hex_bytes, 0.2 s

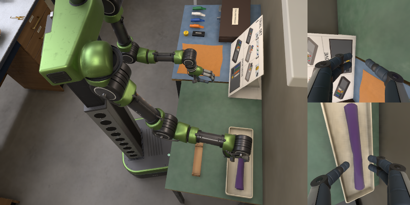R 215 1301 355, 36 93 -1, 92 -35 -19, 43, tips 0 -30 145, 12 29 147, -12 29 146. L 118 1291 832, 70 69 -16, -68 72 16, 30, tips 0 24 145, 12 -23 146, -12 -23 147. Base. Camera 2207, -15 87 48, 99 17 0

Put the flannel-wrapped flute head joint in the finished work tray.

78468D6A96B5868812A948008008008008008008008008008008017FB800800800C2C800800800800800800800800800800800800
